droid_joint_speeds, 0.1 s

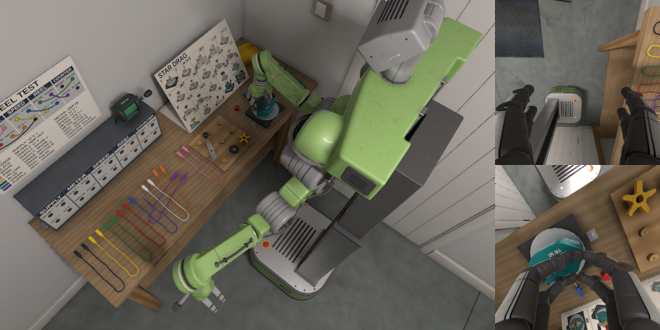R joints -4 1 23 88 122 145 64, 480 -169 83, 0 0 -100, 47 88 0, 13, tips 19 -14 147, 18 15 147, -18 7 144, -18 -7 144. L joints 80 -25 79 62 113 156 -146, 151 567 190, 1 -1 -100, 100 0 1, 126, tips 18 74 147, 18 -74 147, -18 -74 147, -18 74 147. Torso joints 798. Base. Camera -26 639 1309, 26 -39 -88, -79 -62 4

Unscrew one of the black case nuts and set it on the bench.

[-0.10, -0.12, 0.32, -0.24, 0.07, -0.10, -2.00, 1.00, 0.000, 0.000, 0.000, 0.000, 0.000, 0.000, 0.000, 0.000, 0.000, 0.000, 0.000, 0.000, 0.00, 0.00, 0.00, 0.00, 0.00, 0.00, 0.00, 0.00, 0.000, 0.000, 0.000, 0.000, 0.000, 0.000, 0.000, 0.000, 0.000, 0.000, 0.000, 0.000, 0.000, 0.000, 0.000, 0.00]
